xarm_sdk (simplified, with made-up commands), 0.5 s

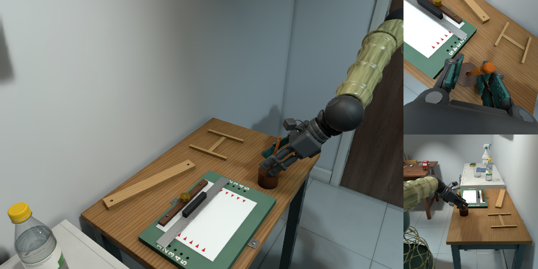R 599 17 860, 62 29 -73, 42 -91 0, 40. Base. Camera 308 639 1375, 56 -63 -53, -76 -64 -4
arm.set_servo_cartesian([599.1, 17.4, 859.6, -180.0, -42.7, 24.9])
arm.set_gripper_position(304)
base.move(0.0, 0.0, 0.0)

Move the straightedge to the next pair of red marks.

arm.set_servo_cartesian([595.2, 15.5, 918.7, -180.0, -42.8, 25.0])
arm.set_gripper_position(399)
base.move(-0.1, 0.0, 0.0)
